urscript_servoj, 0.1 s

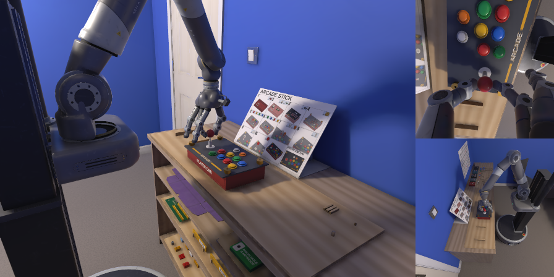R joints 8 25 25 119 -28 47 -168, 507 115 138, -1 0 -100, -100 -7 1, 28, tips 0 -26 176, 30 94 176, 0 25 178, -30 94 176. Torso joints 750. Base. Camera -5 -688 477, 49 79 -36, 85 -53 1
servoj([0.1343, 0.4340, 0.4429, 2.0696, -0.4872, 0.8135, -2.9403])
rq_move(208)
set_thumb([0.000, -0.026, 0.176])
set_index([0.030, 0.094, 0.176])
set_middle([0.000, 0.025, 0.178])
set_ring([-0.030, 0.094, 0.176])
set_torso([0.750])
set_base([0.000, 0.000, 0.0000])

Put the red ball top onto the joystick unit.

servoj([0.1318, 0.4476, 0.4365, 2.0750, -0.4927, 0.7915, -2.9276])
rq_move(233)
set_thumb([0.000, -0.017, 0.173])
set_middle([0.000, 0.010, 0.173])
